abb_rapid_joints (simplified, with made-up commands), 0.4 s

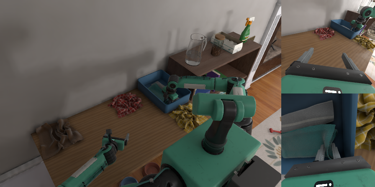R joints 73 59 -86 95 76 -74 -51, 622 -378 40, 13 1 -99, -99 3 -13, 24. L joints 67 60 -93 130 7 -26 66, 529 100 138, 61 -69 -38, -75 -66 1, 100. Torso joints 657. Base. Camera -157 535 1158, 57 -49 -66, -62 -78 4
T_ROB_R: MoveAbsJ [73.4,58.6,-86.3,94.7,75.9,-73.8,-50.8], v10, fine, tool0;
T_ROB_R: g_MoveTo 24.1;
T_ROB_L: MoveAbsJ [67.3,59.7,-93.5,129.8,7.1,-26.1,66.1], v10, fine, tool0;
T_ROB_L: g_MoveTo 99.5;
Set_torso [656.9];
Set_base [0.0,0.0,0.0];

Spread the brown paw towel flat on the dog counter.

T_ROB_R: MoveAbsJ [73.5,58.7,-86.2,95.0,76.1,-74.1,-50.8], v10, fine, tool0;
T_ROB_R: g_MoveTo 25.5;
Set_base [0.0,-0.1,0.0];
